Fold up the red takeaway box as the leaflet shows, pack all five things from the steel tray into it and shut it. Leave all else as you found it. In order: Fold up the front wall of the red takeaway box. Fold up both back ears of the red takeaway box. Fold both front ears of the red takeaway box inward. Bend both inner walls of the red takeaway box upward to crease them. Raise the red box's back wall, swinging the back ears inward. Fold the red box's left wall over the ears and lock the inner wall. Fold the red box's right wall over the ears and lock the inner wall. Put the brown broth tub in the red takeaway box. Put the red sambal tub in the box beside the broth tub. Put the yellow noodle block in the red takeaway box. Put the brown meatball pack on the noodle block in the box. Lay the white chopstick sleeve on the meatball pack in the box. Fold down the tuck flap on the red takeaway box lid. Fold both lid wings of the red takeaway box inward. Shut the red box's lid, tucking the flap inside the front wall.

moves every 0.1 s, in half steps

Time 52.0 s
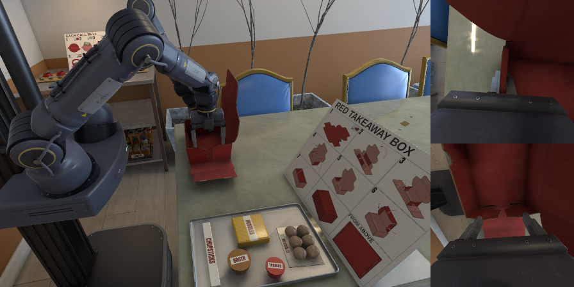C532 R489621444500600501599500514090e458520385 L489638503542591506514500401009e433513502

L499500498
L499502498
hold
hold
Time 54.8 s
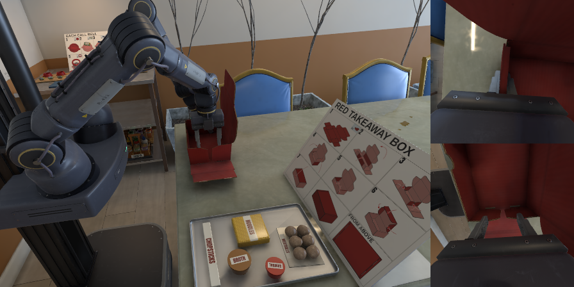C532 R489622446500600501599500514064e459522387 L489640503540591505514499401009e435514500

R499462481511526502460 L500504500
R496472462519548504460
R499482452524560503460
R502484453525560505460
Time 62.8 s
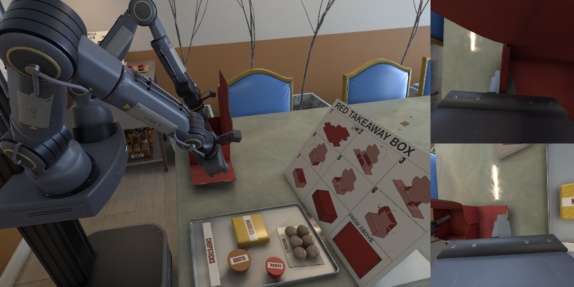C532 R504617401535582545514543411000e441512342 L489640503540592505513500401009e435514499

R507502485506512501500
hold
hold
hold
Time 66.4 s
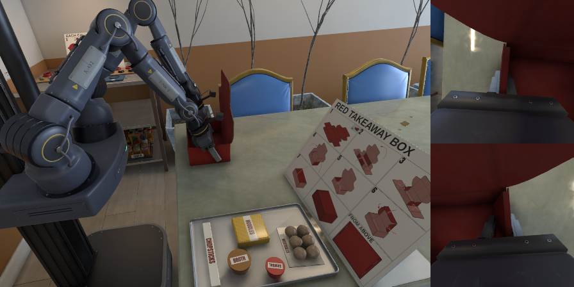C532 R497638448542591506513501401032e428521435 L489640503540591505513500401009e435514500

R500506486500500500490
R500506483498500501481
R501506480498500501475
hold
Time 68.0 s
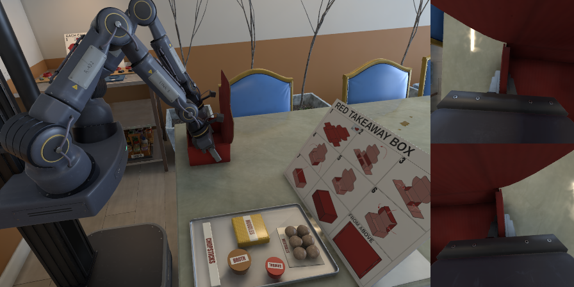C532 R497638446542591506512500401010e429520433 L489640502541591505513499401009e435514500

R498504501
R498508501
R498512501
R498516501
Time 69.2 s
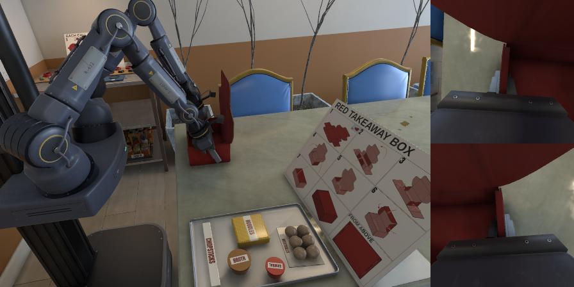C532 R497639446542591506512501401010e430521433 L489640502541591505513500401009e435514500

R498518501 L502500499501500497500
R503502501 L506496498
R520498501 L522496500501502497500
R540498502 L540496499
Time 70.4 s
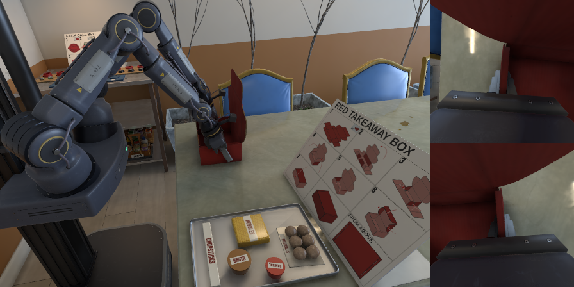C532 R507639446541591506512501401010e436524431 L500639503541591505512500401009e441517487

hold
hold
hold
hold
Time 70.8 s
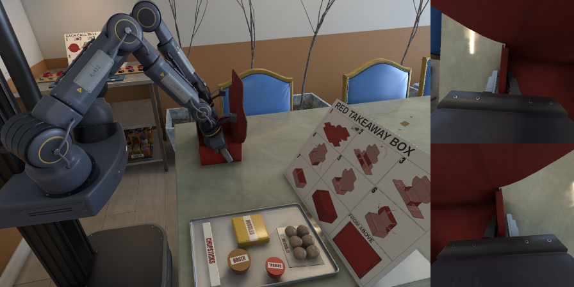C532 R507639446541591506513501401020e436524431 L500639502542591504512499401020e441516488

R494496499 L494494499
R481462496 L481460496e474470486
R462424494 L463424496
R454402493 L454404493
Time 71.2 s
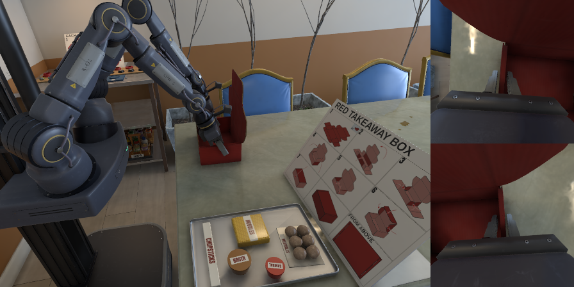C532 R504631446542591506513501401020e429517430 L497630502542591504512499401020e434509485

R457408486500500500540 L458410495500504500520
R473430450499498506540 L477426509497526495500
R488458411497496509540 L494444523492548491500
R501480388496494512540 L508460533489560488500
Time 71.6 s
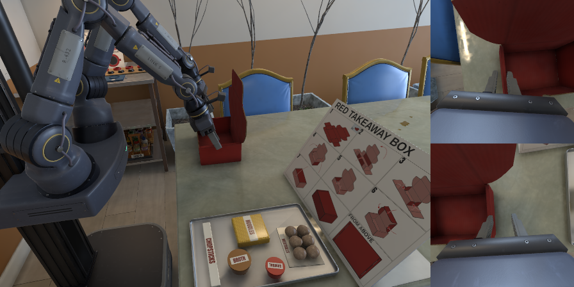C532 R497615432538593506515500401048e422504419 L491613505545589490488495401027e421500489

R505488376496494515529 L514468534490568485500e480516606
R507494372496494515500 L514472534489568483500e496528590
R508500373496496515500 L512472535487568485500e511536570
R509506375497496514500 L511474534488568486500e525544558
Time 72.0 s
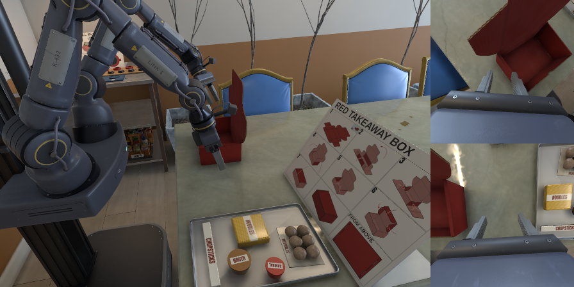C532 R499614405527596505519499402070e431499398 L495607513542581459440491421040e419505508

R511510378497494514500 L511474534488568486500
R514514374497494514500 L508474536488568486500
R514518379496494515500 L507474534488566486500
R512520383496496515500 L514470534488564486500
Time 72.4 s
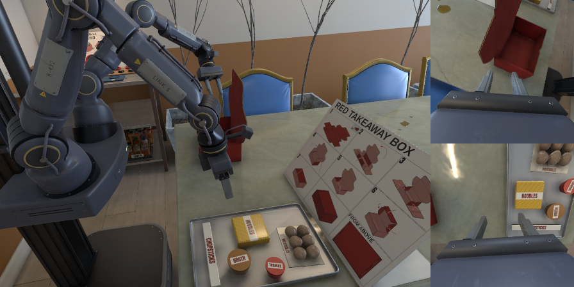C532 R502618378515599503524500403070e439501381 L497602521522574436408494461040e427517519

R513520387496496512500 L521464531488560486500
R515522391498494511500e538532457 L541458518492542491500
R513522392496494512500 L562452502497520495500
R513522387496496512500 L552460491498508497500
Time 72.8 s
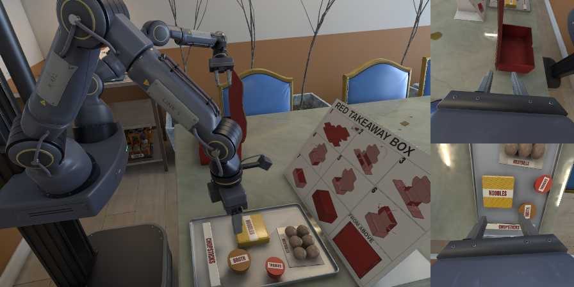C532 R506623354506600502528500404070e447508370 L507593525508569428401499487040e438535523

R514522382497496514500 L523480491
R510516411497496509500 L504494495500500500500
R503506462
hold
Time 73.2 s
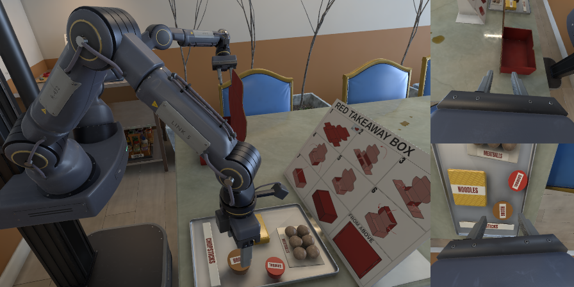C532 R508626339500600500530501404070e453515362 L509592524507569428401498488040e440539523

R498498501500500500500
hold
L499498498
R498498501500500500460
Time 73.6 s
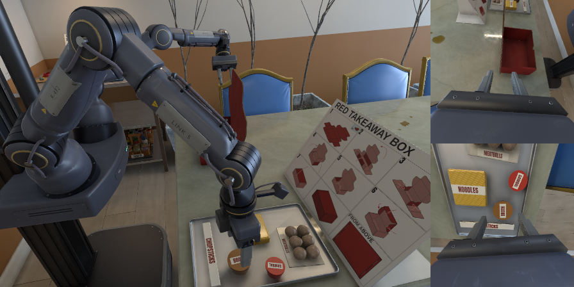C532 R508626339500600501530501405070e453515362 L509592524508569428401499488040e440539523

R494492533499502496460
R489482580502504489460
R486474614503506486500
R483472621504506488466
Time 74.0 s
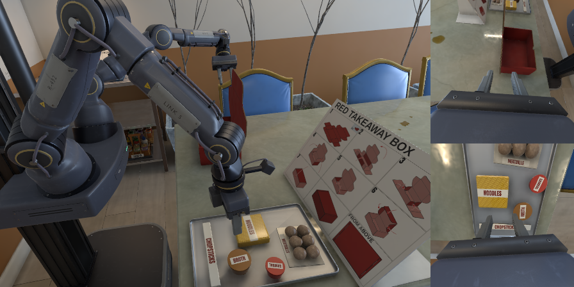C532 R506622354506600501527499404043e448509368 L509592524508569428401498488040e440539523

R483472621504506488500
R485472619504506485500e461468560
R485472619504506485500
R485476617503506486500
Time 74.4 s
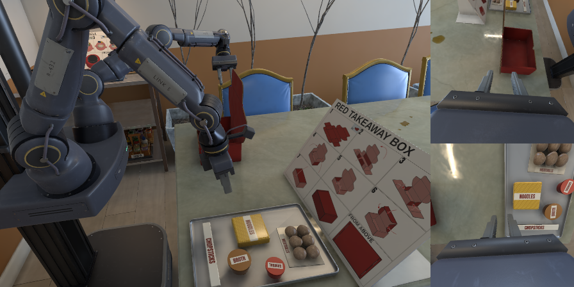C532 R503617380517599503523499403024e439501381 L509592524508569428401498488040e440539523

R486480621503506486500
R487486623504506488500
R489494622505506487500
R490502616504504485500
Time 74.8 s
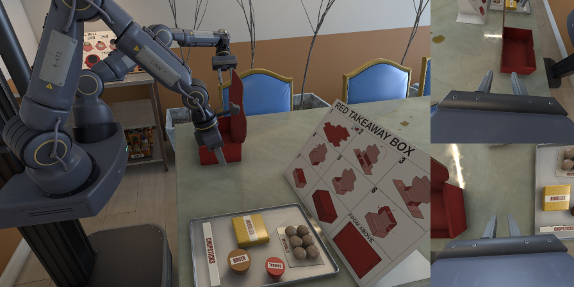C532 R500614407527596504518499402024e432500397 L509592524508569428401498488040e440539523

R489508619504504485500
R491514622503506486500
R495520620503506486500
R494520618504506485500
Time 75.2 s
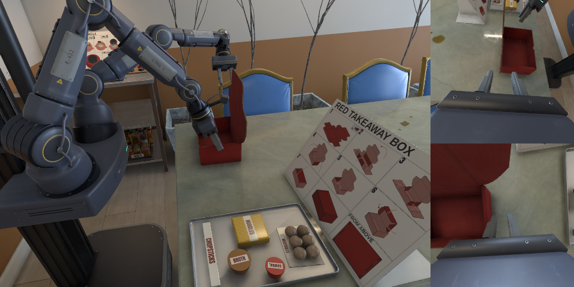C532 R499618437539592504513499401024e425505418 L509592525508569428401498488040e440539523

R493514585505504489500
R496506537
hold
hold
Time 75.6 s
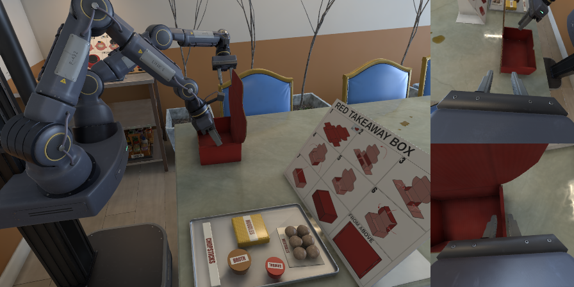C532 R498619445542591505512500401024e421509427 L509592524508569428401498488040e440539523

R499498498
hold
hold
hold
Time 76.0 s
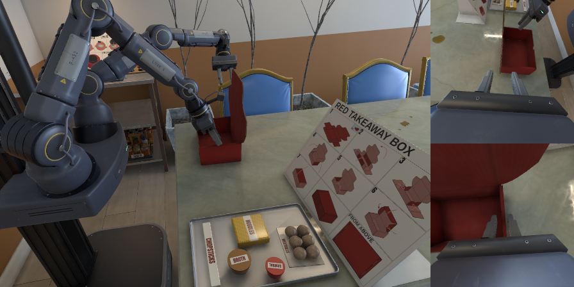C532 R498619445542591506512501401024e421509426 L509592524508569428401498488040e440539523

R499498496
R498498494 L497498495
hold
hold
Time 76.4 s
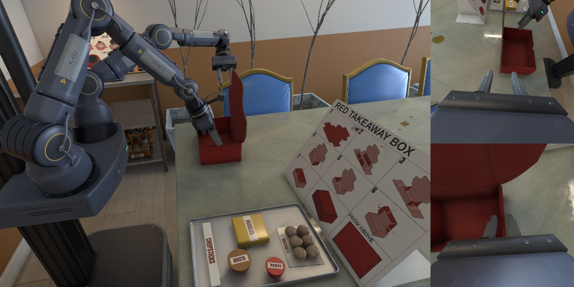C532 R498619445542591506512501401024e421509426 L509592524508569428401498488040e440538523

R499498498
hold
R502504499
R512524499
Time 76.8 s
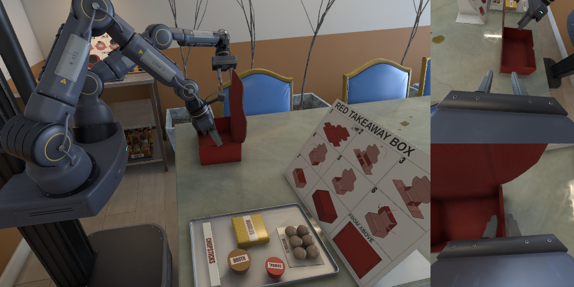C532 R499620445542591506512501401024e422509426 L509592524508569428401499488040e440538523

R522544500
R526552499
R526554499
R526554502
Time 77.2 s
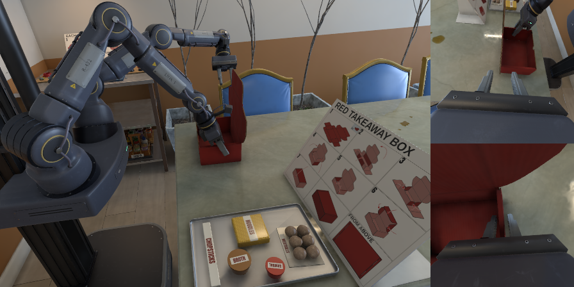C532 R505632445542591505512500401024e430517429 L509592524508569428401499488040e440538523

R523550501500500500485
R513532501
R503514498
hold
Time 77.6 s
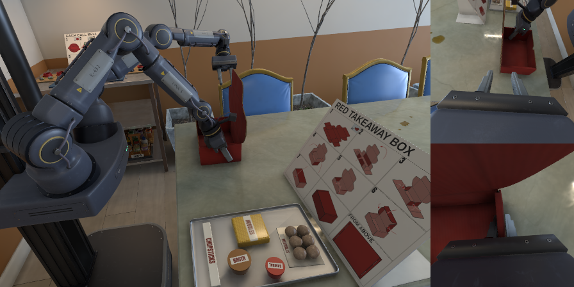C532 R508638446541591505512500401010e436523431 L509592524508569428401499488040e440538523

hold
R499502498
R499506498
R499510498502500499497
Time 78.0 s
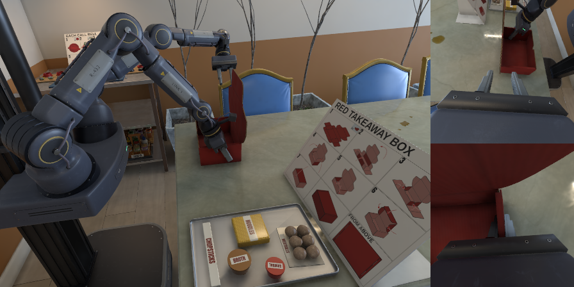C532 R508638445542591505512500401009e436523431 L509592524508569428401499488040e440538523

R497512499502500499506 L499498498
R497518499
R497522499
R497526499500500500500
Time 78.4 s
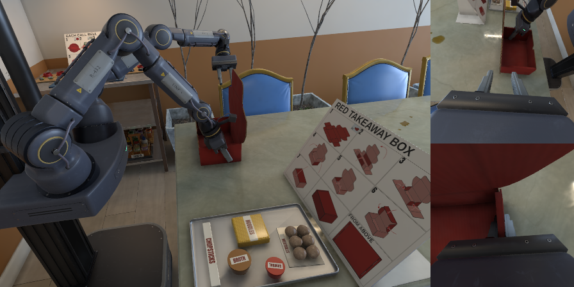C532 R507639445542591505512500401010e436524431 L509592524508569428401499488040e440539523

R499530498
R499534498
R499536498
R499536498
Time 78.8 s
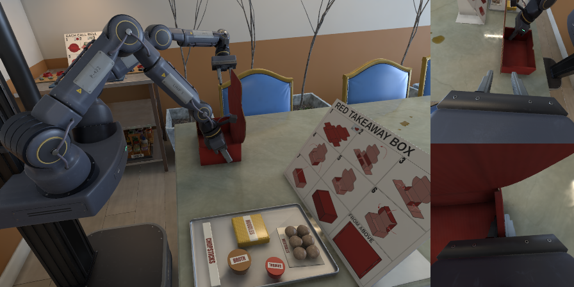C532 R507640445540591505512500401010e437524431 L509592524508569428401499488040e440539523

hold
hold
hold
R500516500
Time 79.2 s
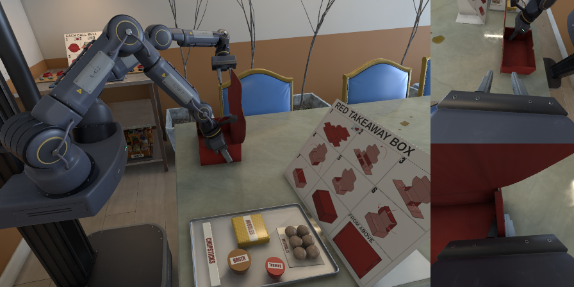C532 R507640445540591505512500401010e437525431 L509592524508569428401499488040e440539523

R500502500502500496511
R500498500
R500498500501500494500
hold
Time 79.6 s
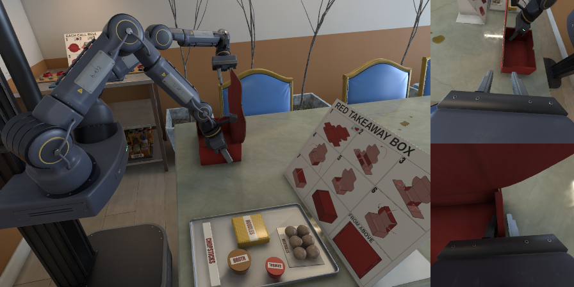C532 R507639446540591505512500401020e437524431 L509592524508569428401498488040e440539523

hold
hold
R495496496
R479462495
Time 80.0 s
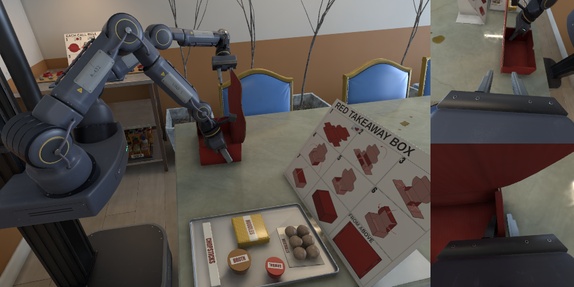C532 R507638445541591505512500401021e436523431 L509592524508569428401498488040e440538523

R464422493
R455402494
R457406486500500500540e431438477
R473432450499498506540e467446455
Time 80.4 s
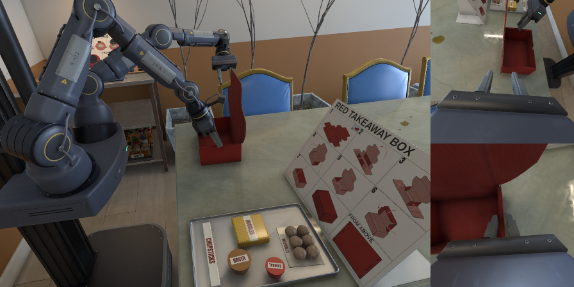C532 R498619443541591506512501401021e423510426 L509591524508569428401499488040e440538523

R488456411498496511540
R500476386496494512540
R505486376497494514540
R507494372496494515532
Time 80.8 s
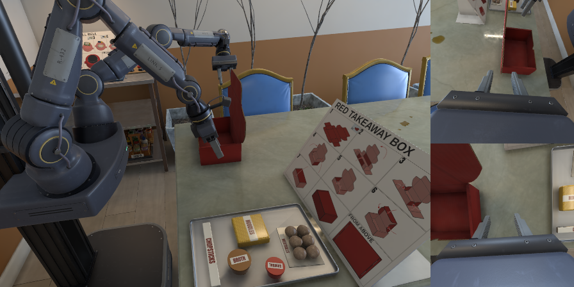C532 R498614418532595505516500401060e427501407 L509592524508569428401498488040e440538523

R509500375496494515500
R509504375497494514500
R511510374497496514500
R514514374496496515500
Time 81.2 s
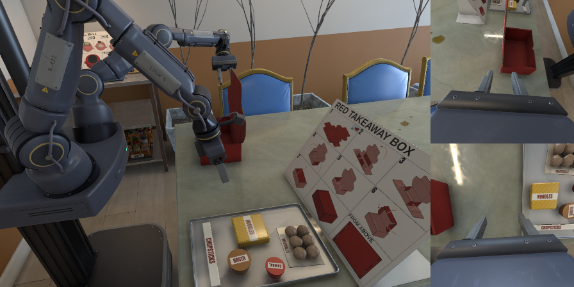C532 R501615391521598504520500402070e435499388 L509591524508569428401499488040e440538523

R515518373496494515500
R515522376497494514500
R514524379497494514500e543532449
R515524381497494514500
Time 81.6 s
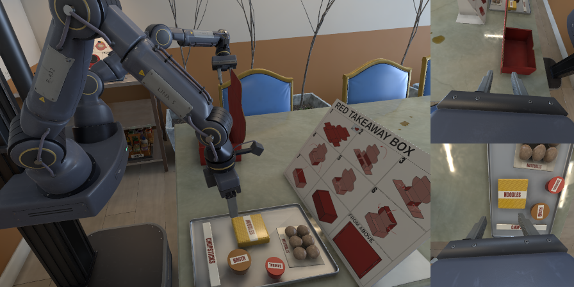C532 R504620368511599503525500403070e443505374 L509591524508569428401499488040e440538523

R514524379496494512500
R514522379496496512500
R514520389496496512500
R509514428497496509500
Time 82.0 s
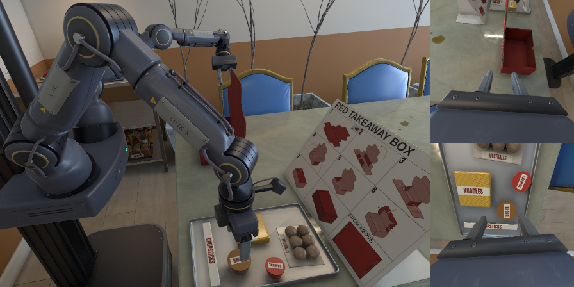C532 R508625340500600501529501404070e452514363 L509591524508569428401498488040e440538523

R501504477
R499498498
hold
hold
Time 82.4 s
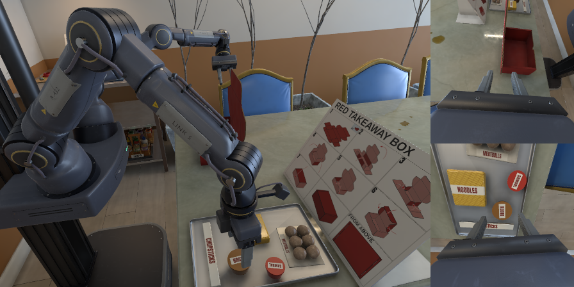C532 R508625338499600500529501404070e453516361 L509591524508569428401499488040e440538523

hold
hold
R497500502
R498500504 L497500499
